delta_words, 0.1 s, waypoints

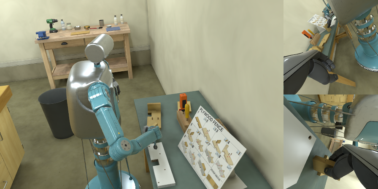R 0 998 1333, 44 58 69, -84 -1 54, 13, tips 16 33 123, 21 61 125, 4 61 125. L -298 958 1824, -1 100 2, -75 -3 66, 18, tips 15 -30 125, 24 -63 126, 6 -64 125. Base. Camera 1055, -4 47 88, 100 8 0

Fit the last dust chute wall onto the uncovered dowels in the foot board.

R up 14 away 1 cw 1 close 13t502518493i500487496m500493497 L right 0 open 1t500500500i500500500m500500501 B500500500
